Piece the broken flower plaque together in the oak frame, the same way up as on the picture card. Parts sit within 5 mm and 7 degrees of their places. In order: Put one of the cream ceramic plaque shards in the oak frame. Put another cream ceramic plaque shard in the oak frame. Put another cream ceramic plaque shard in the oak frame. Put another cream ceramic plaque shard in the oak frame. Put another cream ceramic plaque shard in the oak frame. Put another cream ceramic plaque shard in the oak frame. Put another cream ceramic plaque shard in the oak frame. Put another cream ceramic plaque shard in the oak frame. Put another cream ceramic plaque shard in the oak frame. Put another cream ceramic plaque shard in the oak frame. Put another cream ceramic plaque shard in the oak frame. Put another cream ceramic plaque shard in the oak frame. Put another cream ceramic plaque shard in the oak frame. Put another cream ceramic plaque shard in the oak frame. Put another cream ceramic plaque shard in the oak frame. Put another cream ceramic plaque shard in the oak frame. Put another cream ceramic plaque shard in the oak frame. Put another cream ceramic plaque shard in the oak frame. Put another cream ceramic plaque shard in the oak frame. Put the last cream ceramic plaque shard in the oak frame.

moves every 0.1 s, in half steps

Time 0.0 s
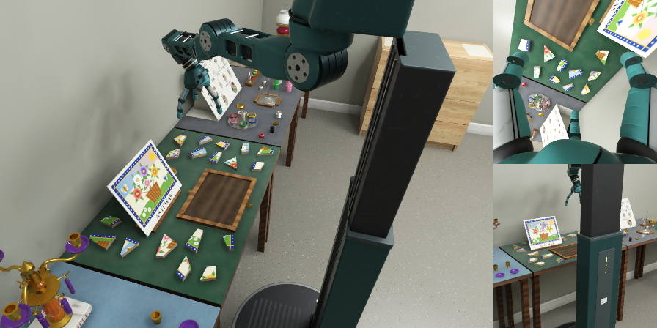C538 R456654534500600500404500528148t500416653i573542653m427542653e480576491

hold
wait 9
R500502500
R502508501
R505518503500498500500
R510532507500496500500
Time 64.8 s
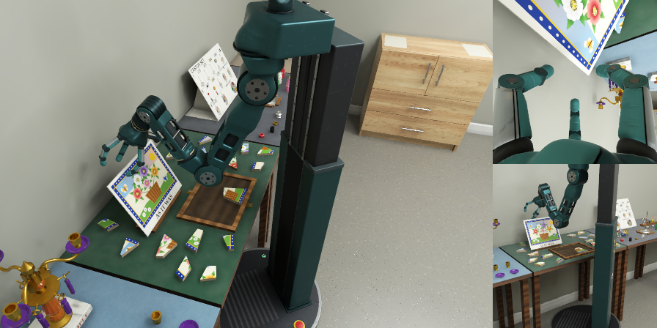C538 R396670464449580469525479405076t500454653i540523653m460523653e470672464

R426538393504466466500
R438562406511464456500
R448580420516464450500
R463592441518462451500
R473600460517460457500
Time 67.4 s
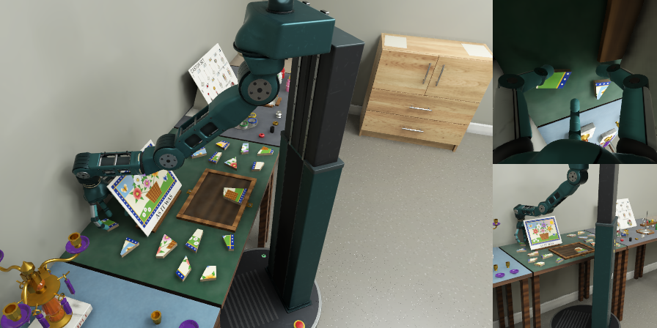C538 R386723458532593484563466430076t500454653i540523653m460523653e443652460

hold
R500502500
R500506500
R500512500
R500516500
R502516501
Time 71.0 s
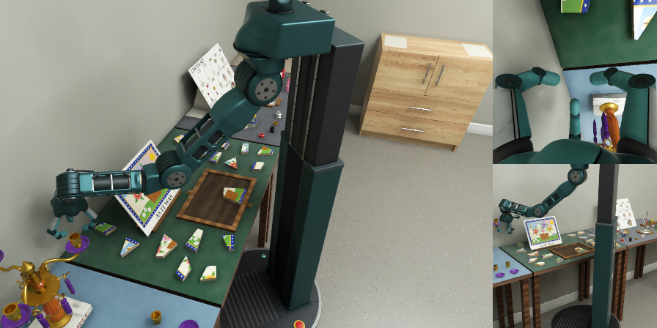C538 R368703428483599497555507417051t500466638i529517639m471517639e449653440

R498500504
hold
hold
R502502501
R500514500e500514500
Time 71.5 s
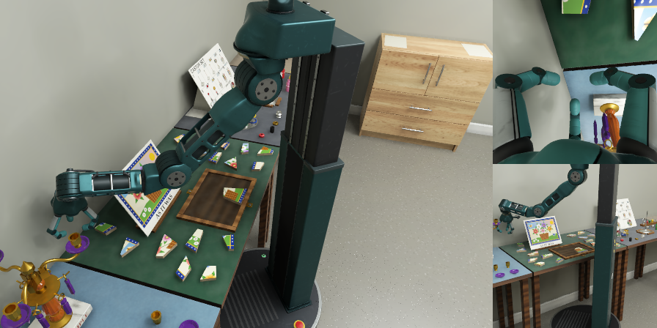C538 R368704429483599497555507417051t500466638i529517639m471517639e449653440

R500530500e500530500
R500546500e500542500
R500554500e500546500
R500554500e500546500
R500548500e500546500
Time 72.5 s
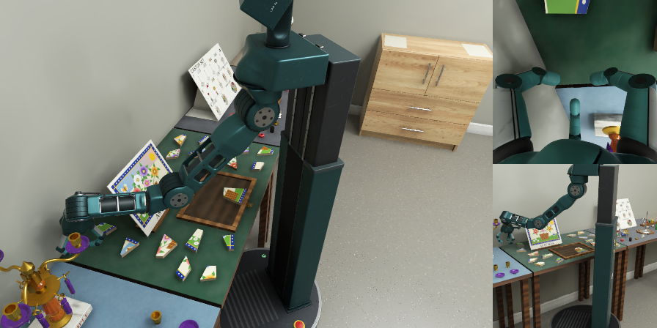C538 R368723428483599497555507417051t500466638i529517639m471517639e449673440

hold
hold
hold
R504506506499506497500
R508508515501510494500
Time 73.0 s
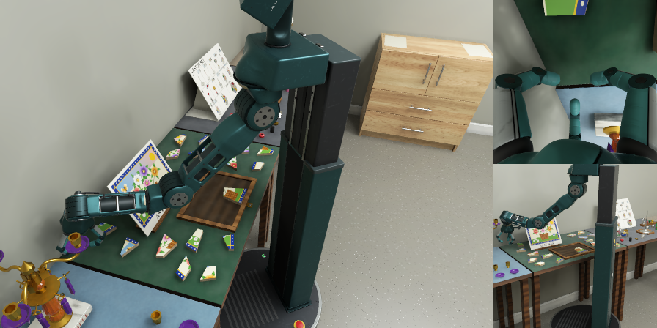C538 R369724429485599497553506415051t500466638i529517639m471517639e448672440

R515508532499518488500
R522506545499524484500
R527506554499530479500
R527506554500530478500
R527506554499530475500
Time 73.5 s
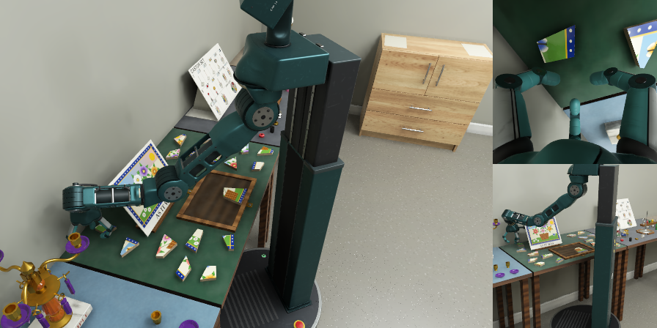C538 R375726441500600498533499406051t500466638i529517639m471517639e445670444

R527508554498530477500
R526506551499528479500
R522506545500524482500
R515504532500516487500
R508502520500510491500
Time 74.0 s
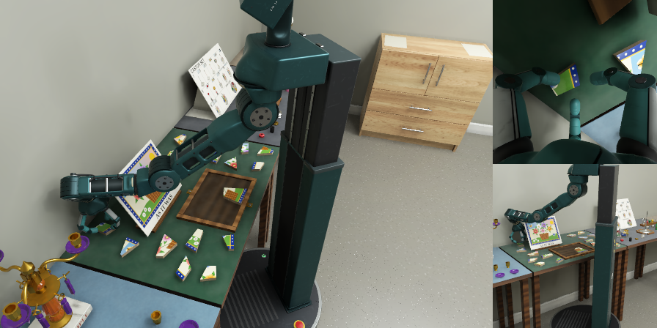C538 R381727452515599496513494401051t500466638i529517639m471517639e439665450

R505500507
hold
hold
hold
R500508500
R500516500
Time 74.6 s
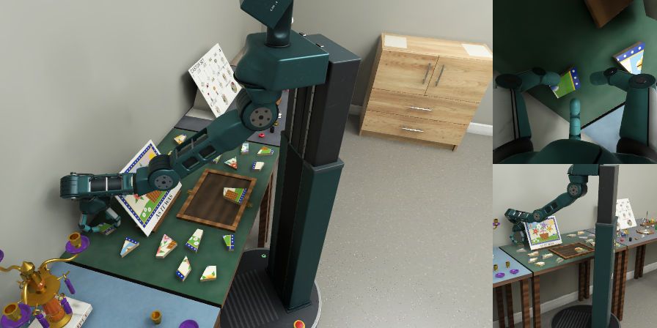C538 R381728453516599496512494401051t500466638i529517639m471517639e439664450

R500524500
R500524500
R500520500
R498512499
hold
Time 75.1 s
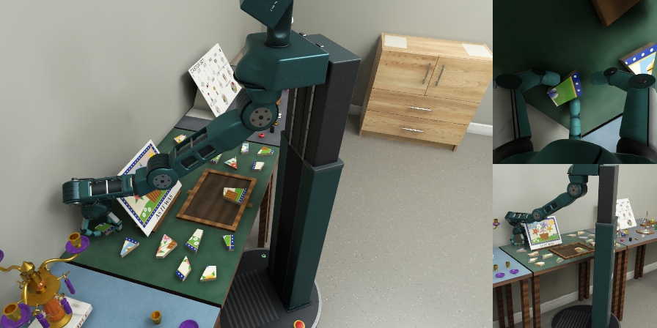C538 R381733453516599496512494401051t500466638i529517639m471517639e438663450

hold
hold
Rt500506498i496498497m504498497
hold
Rm504498498
Rt500501500i497498500m504498500
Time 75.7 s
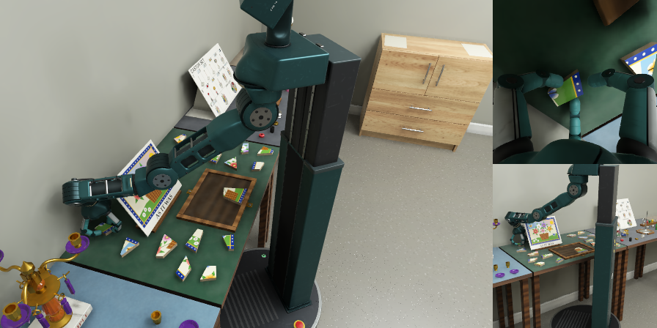C538 R381733452516599496512494401042t500472636i526515636m474515636e438663450

Ri497498500
Rt500495501i499500500m501500500
Rt500499500i497498498m503498498
Rt500502498i494497496m507496495
Rt500510495i488493494m513493493
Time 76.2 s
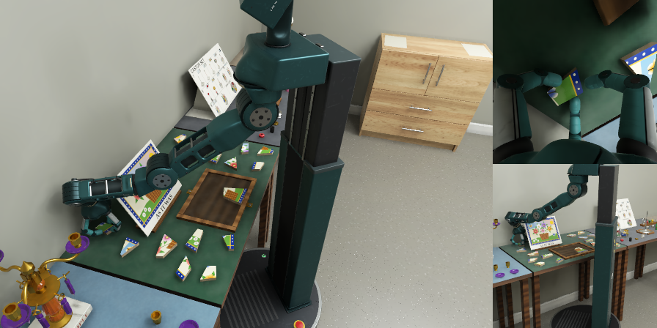C538 R381733452516599496512494401037t500469637i520512634m477513635e438663450

Rt500510495i489494495m512493494
hold
Ri497498499
hold
Ri500500501
hold
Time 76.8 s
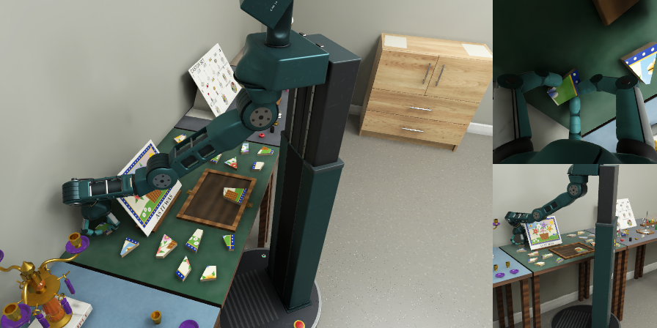C538 R381733452516599496512494401030t500470637i512507631m477513636e438663450

R500490500
R500470500
R497458496502498501500
R496462491501494503500
R488476478500488509500
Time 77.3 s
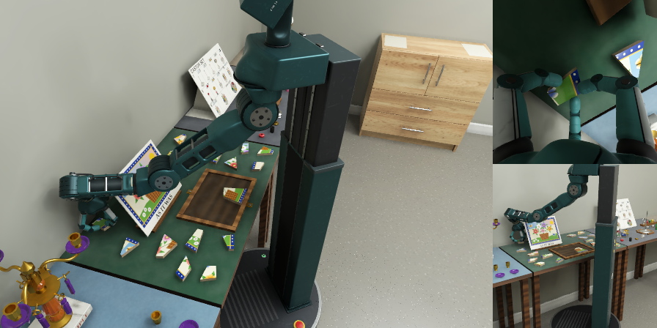C538 R380726451514599497514495401030t500470637i512507631m477513636e439664449

R480486465501480516500
R474492453501472521500
R472492450500470522500
R471494447500470522500
R471492447502470523500
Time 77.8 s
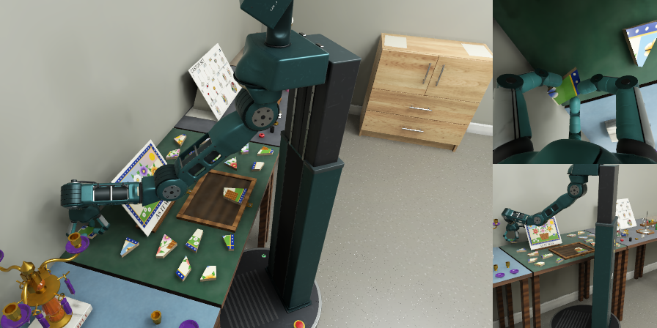C538 R373724439497600499538500408030t500470637i512507631m477513636e444669444

R473494451501470521500
R475494456501474521500
R479496467501480516500
R487498478499486511500
R491498487499492506500
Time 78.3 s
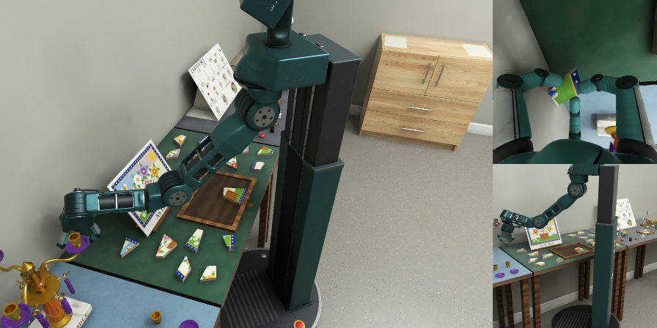C538 R367722430484599497554507416030t500470637i512507631m477513636e448672441

hold
hold
hold
R502496501
R502482501e502486501
R500466500e500468500
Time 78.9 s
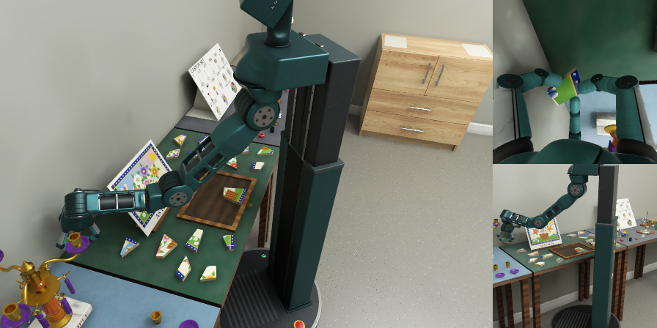C538 R367721430483599497555507417030t500470637i512507631m477513636e448672441

R498450499e500456500
R500448500e500456500
R500450500e500458500
R500456500e500460500
R500462500e500460500
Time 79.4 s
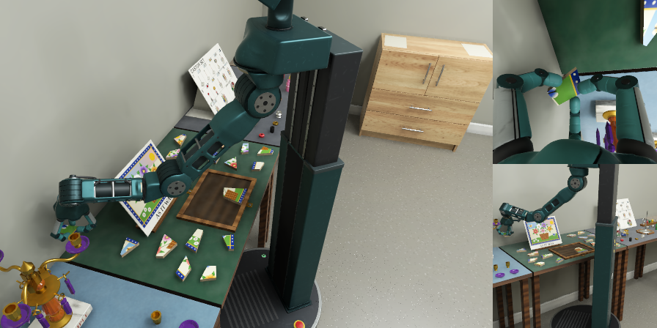C538 R367710430483599497555507417030t500470637i512507631m477513636e448661440

R500462500e502458501
R500466500e502458501
R500480500m513493493e502470501
hold
hold
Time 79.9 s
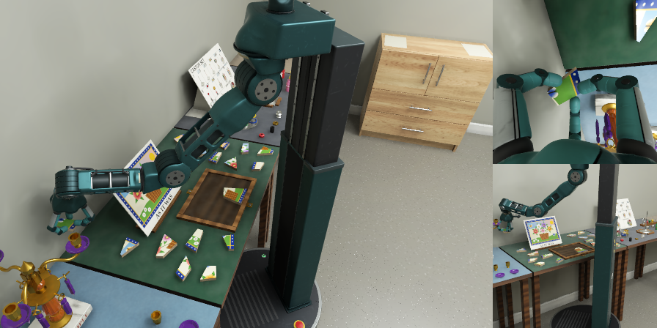C538 R367703430483599497555507417030t500470637i512507631m477513637e448652440

R500500500
hold
hold
R502496501498506504500
R503492499495512509500
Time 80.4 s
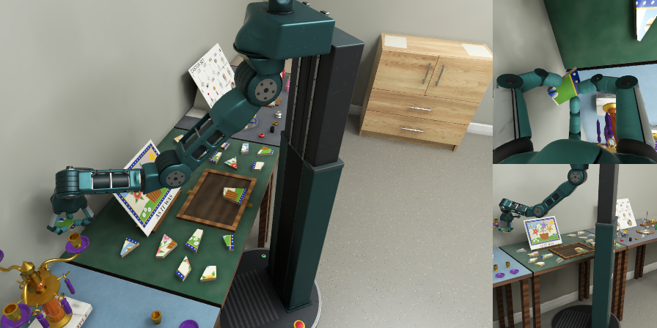C538 R367702430482598497553507416030t500470637i512507631m477513637e448653441

R504488496490528515500
R506486492487542522500
R508484493486552529500
R508484493485554530500
R508484493481556529500
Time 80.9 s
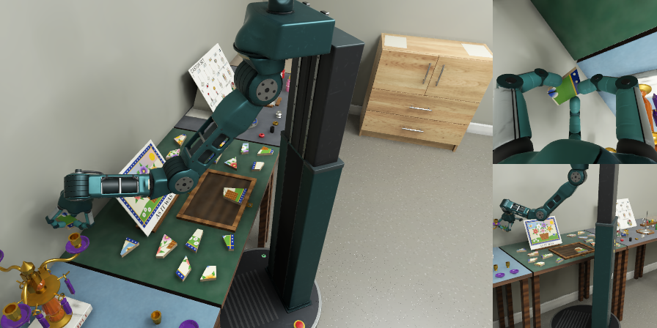C538 R368698428459591497514503401030t500470637i512507631m477513637e453657439

R508486493477554524500
R508488493471554521500
R510488494469554522500
R510488494466554523500
R512488495462552521500
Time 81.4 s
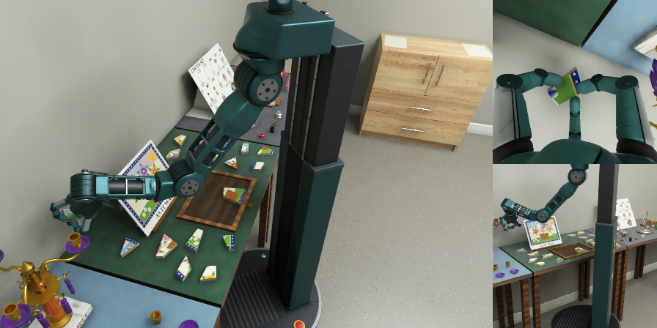C538 R370695427440580499469475408030t500469637i512507631m477513637e457660439

R512488495458550521500
R513490497455550522500
R513490497450548524500
R514490498445546524500
R516490499441546519500
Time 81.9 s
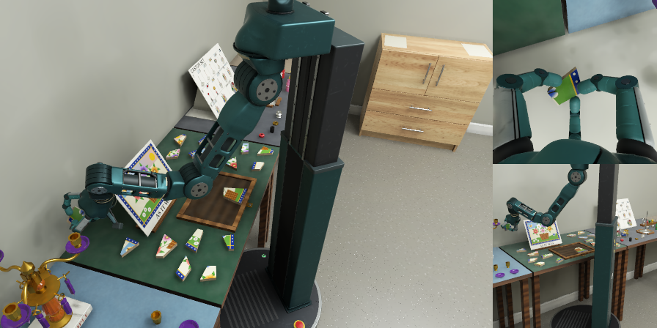C538 R373692426425567496447438442030t500469637i512507631m477513637e463666443

R518492500437546513500
R520494501436546503500
R521500502436544494500
R525502504435542487500
R527502505436542481500
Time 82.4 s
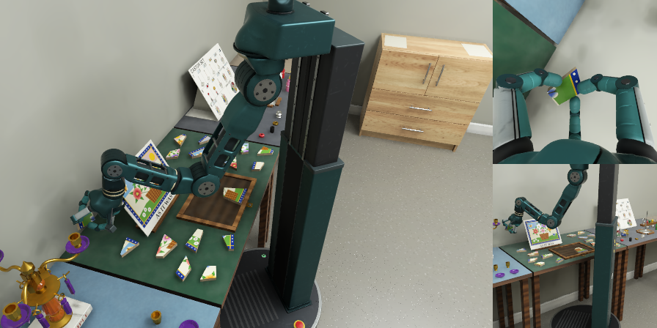C538 R379692426423563491436424514030t500469637i512507631m477513637e468670450

R529504508438542476500
R533504510442544473500
R537508512446544469500
R538510514451544464500
R540512518455546461500
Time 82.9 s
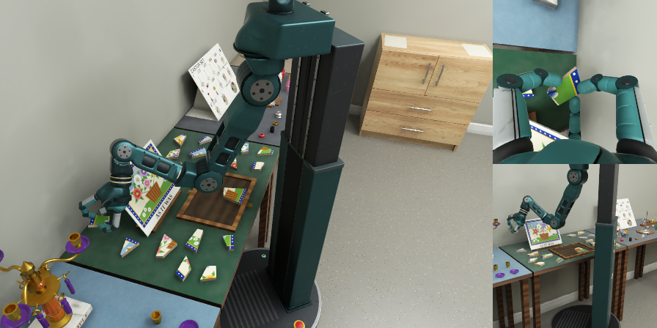C538 R388694429438577486438462569030t500469637i512507631m477513637e471673457

R546512521458548459500
R554514527461552458500m513492491
R562518533464554460500
R573522541469558460500
R581524548474560458500
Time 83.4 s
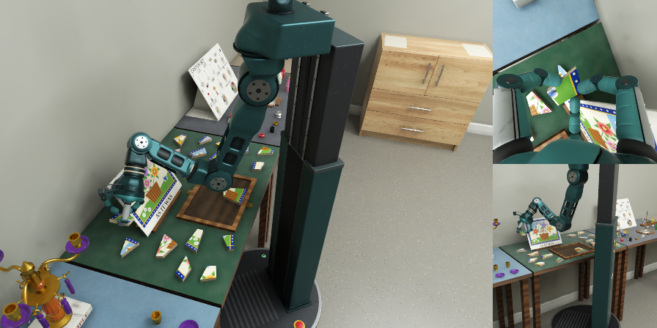C538 R402698436458589483468503595030t500469638i512507631m478513636e480676463

R591526559479562458500
R601530567482562460500
R607530572488558465500
R608530575493556470500
R608528579497554474500
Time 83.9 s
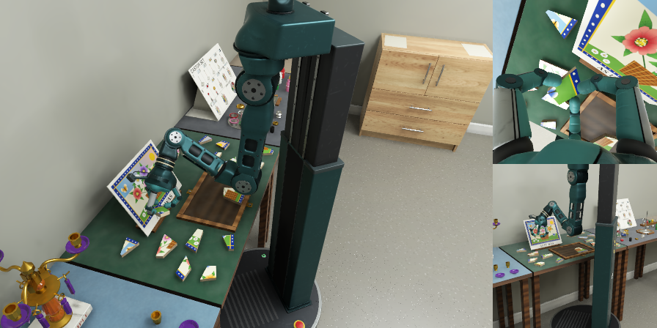C538 R431706455482597486529519594030t500469638i512507631m478513636e502681465

R607530581498552477500
R606528583501554480500
R606528583503556481500
R608528584505562485500
R607528585506566487500
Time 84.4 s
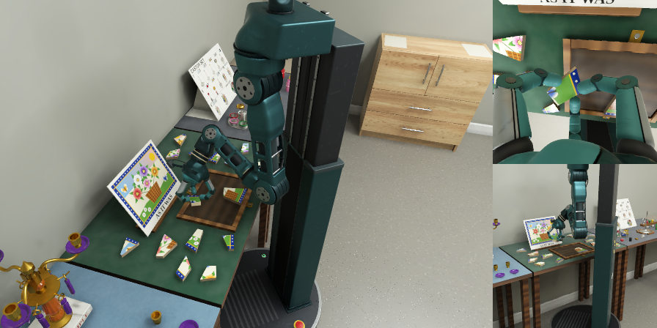C538 R458713476491599491573512567030t500469638i512507631m478513636e521679452

R603526584507572490500
R597526578509576491500
R588524574510578489500
R580522567510578489500
R572520561509578491500
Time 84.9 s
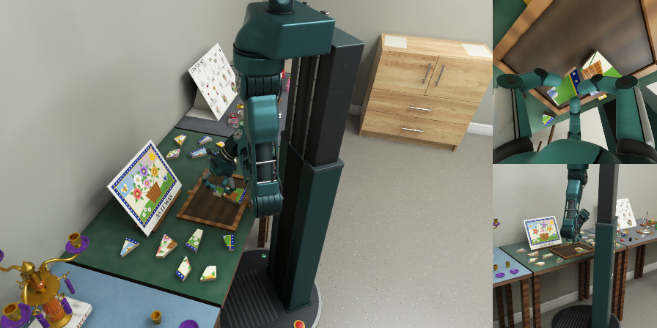C538 R479718492495600500599505513030t500469638i512507631m478513636e515675432

R568520557509580491500m512492492
R562518551510580489500
R555516546508578488500
R548516542506578487500
R546516541507578486500
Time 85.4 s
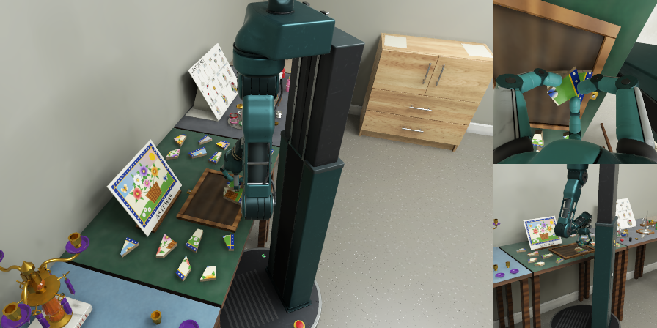C538 R495723505506600505580498440030t500469638i512507631m478513636e509673427

R540514536505572487500
R532512530504562488500
R522510522503546490500
R514506516502530492500
R506502510502514496500
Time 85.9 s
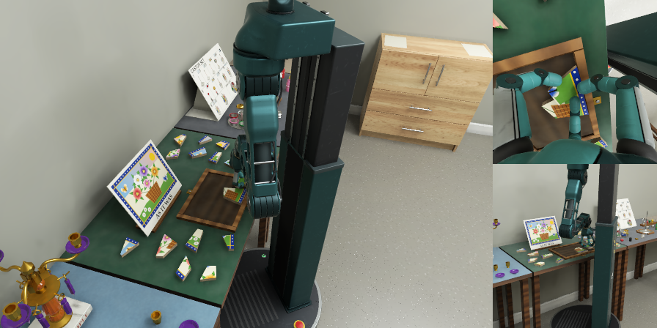C538 R502725511516599502548494412030t500469638i512507631m478513636e514674430

hold
hold
R498504495504502493500
R495508493507506486500m511492493
R496512496m511492493
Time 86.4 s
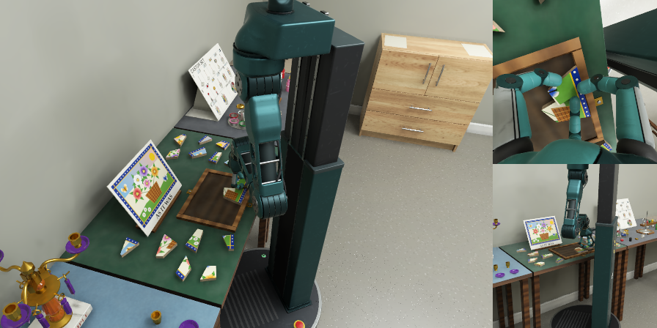C538 R501727511522597504545494411030t500469638i512507631m478513636e518673430

R498514499m511492493
R500512500m511492493
R499508497m511492493
R499504497m511492493
R499504497m511492493
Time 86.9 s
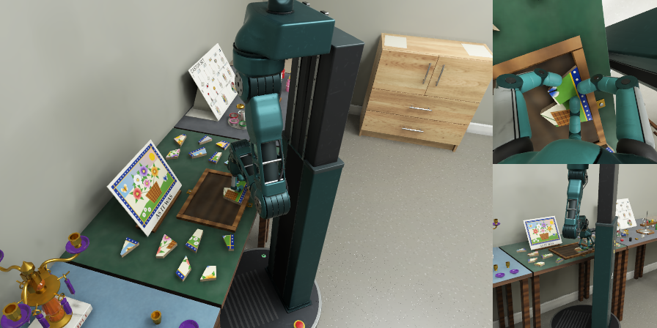C538 R501729510522597505544494411030t500469638i512507631m478513636e520673430

Rm511492493
R500502500t500508497m509494495
Rt500503499m503498499
Rt500499501m499500500
Rt500499502i501501500
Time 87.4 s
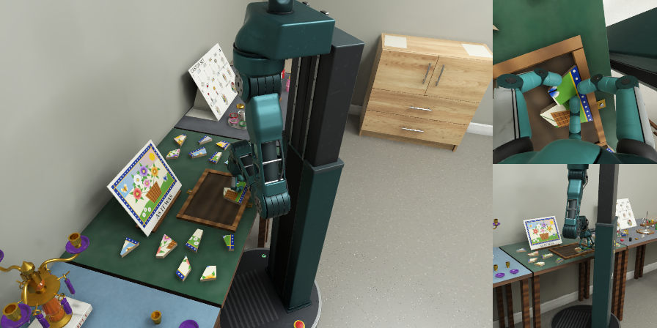C538 R501729510522597505544494411030t500469638i512507631m478513636e520673430

Rt500498502i502501500m498501500
Rt500497503i507504502m495503500
Rt500499500i512507504
Rt500500498i512507504
Rt500502496i509505503
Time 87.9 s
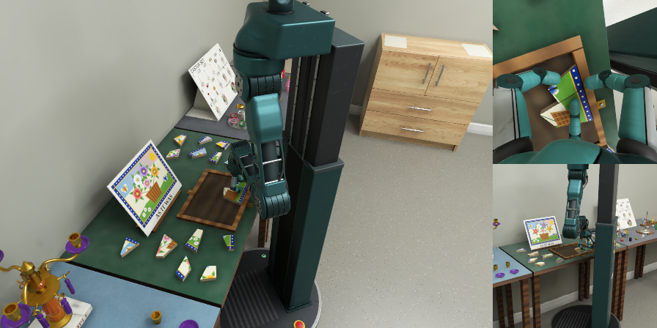C538 R501729510522597505544494411043t500467640i522513635m473515636e520673430

hold
Rt500501498
Ri502501501
hold
R500498500t500499500m499500500
R500488500
R497478501500498500500t500498502i503502503m497502503
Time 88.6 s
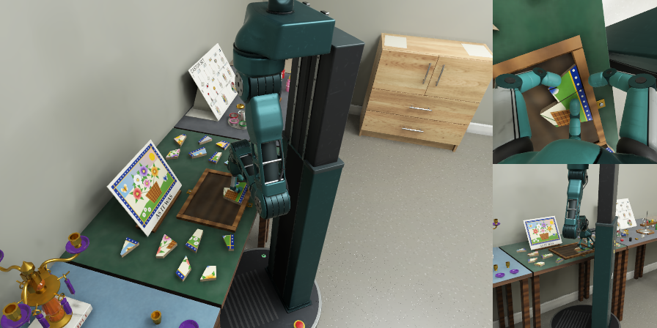C538 R501728510522597505544494411047t500468637i527516637m472516636e520673430

R486476511500492500500t500494507i506503508m494503508
R469478522498484499500t500496507
R438482547498468499500
R410486567498454499500t500498502
R393490578497446501500
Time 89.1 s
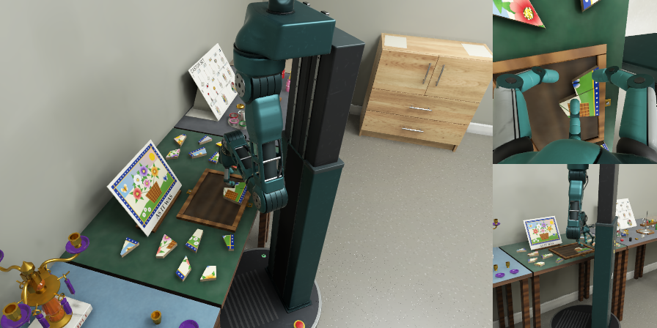C538 R490723519522597509562493422059t500463644i533519644m466519644e518678442

R388490580497442501500t500500499
R387492582497440501500t500501499
R387496582497440501500t500500501
R389498583497442501500t500499501
R389500583497442501500
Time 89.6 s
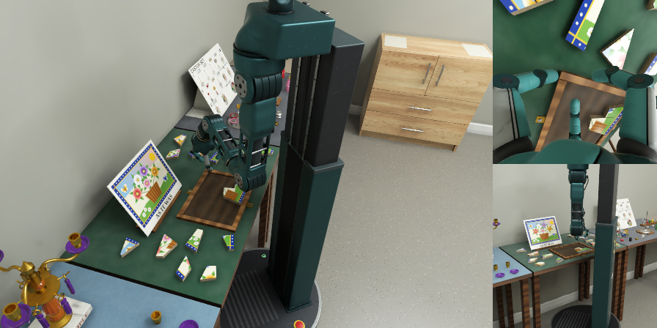C538 R461722540516597516593491463060t500462645i533519644m466519644e503681470

R389502583497442501500
R389506583497442501500
R389508583498442499500
R392510580500442500500
R407512569500450500500
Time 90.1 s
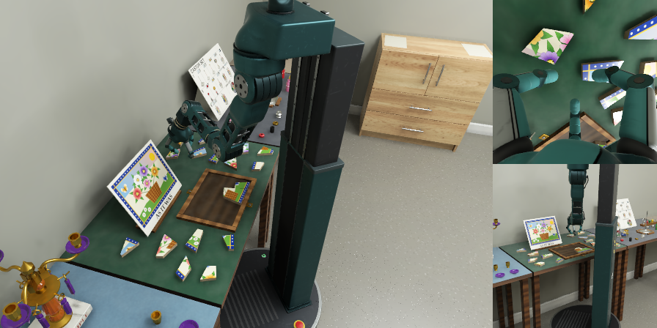C538 R432724561508598520598489514060t500462644i533519644m466519644e483670498

R426512557499460502500
R452510537499474502500
R473506522501484503500
hold
R499500502500498500500
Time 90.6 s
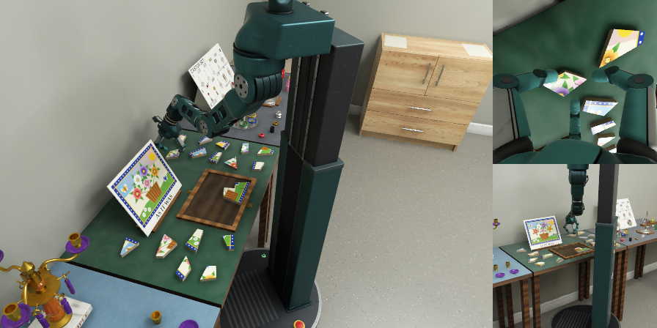C538 R420726570503598521593490536060t500462644i533519644m466519644e473658511

hold
hold
R500510500
R500518500
R500528500
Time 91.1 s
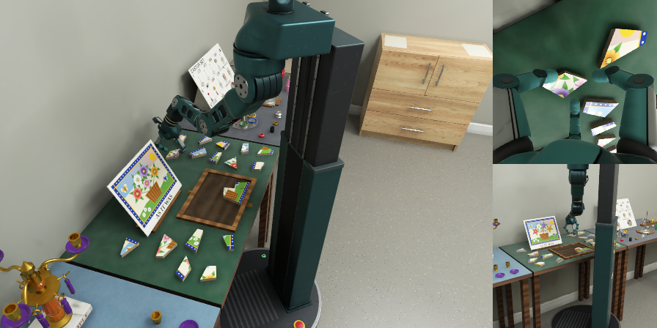C538 R420727570503598520593490536060t500462644i533519644m466519644e473657512

R500532500
R500526500
R500514500
hold
hold
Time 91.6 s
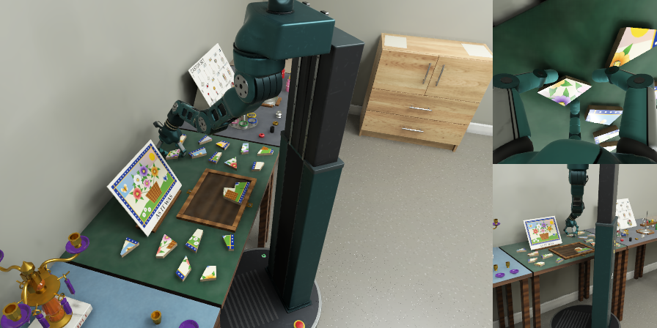C538 R420732570503598520593490536060t500462644i533519644m466519644e472655513

Rt500501498i498499496m503498496
R500502500t500505493i496498493m505497493
Ri496498493
Ri497498496m502499496
Rt500501500i499500500m501500500
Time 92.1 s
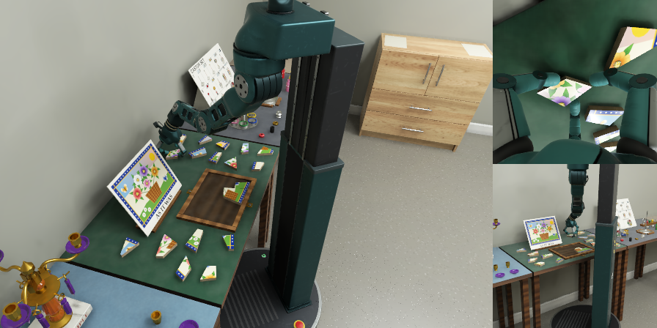C538 R420733570503598520593490536050t500466638i528516637m471517638e472655513

Rt500501504i495497499m505497499
Rt500505503i491495497m510494497
Rt500508500i489493495m512493495
hold
Rt500511492i493496495m513492492
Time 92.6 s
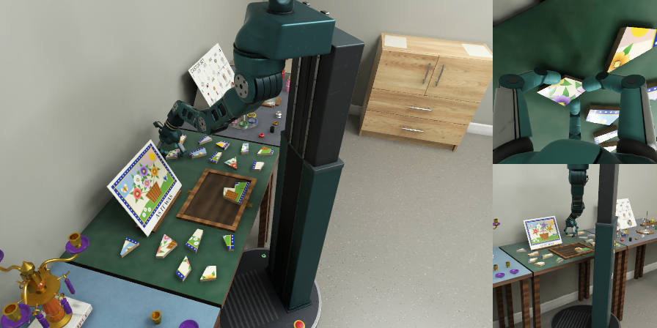C538 R420733570503598520593490536040t500467642i518510633m473516638e472655513

Rt500511491i496498497
hold
Ri499500500
hold
hold
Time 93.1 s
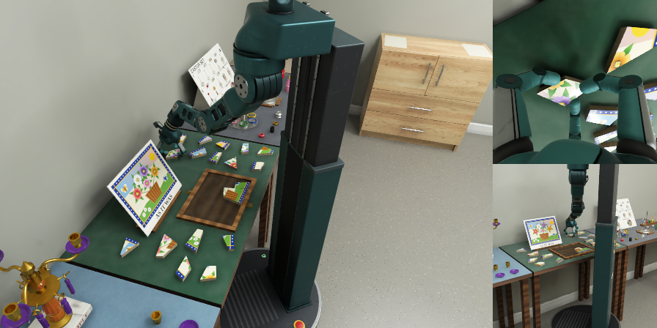C538 R420733570503598520593490536038t500467639i515508631m473516638e472655513

R500478500
R500460500
R502458501502492501500
R501468503504478502500
R501478507509458505500
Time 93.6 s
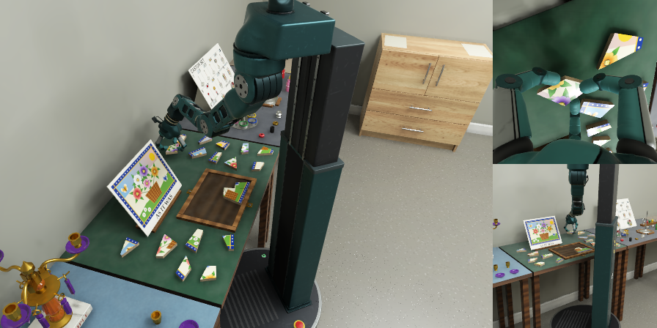C538 R420725570500597523589490545038t500467639i515508631m473516638e473657512

R499486511511438505500
R501492512513426505500
R503490513514424503500
R504490511517422502500
R504490509518422500500
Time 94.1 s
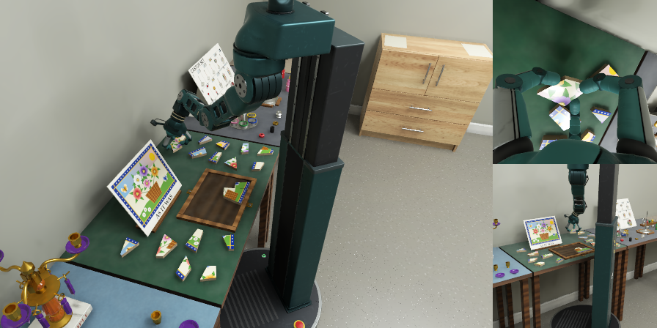C538 R420722574480594529545483588038t500467639i515508631m473516638e474654517

R505490507519422498500
R506492505518424496500t500511494m512492493
R508492502520424492500
R509492500519424489500
R511494496517422488500
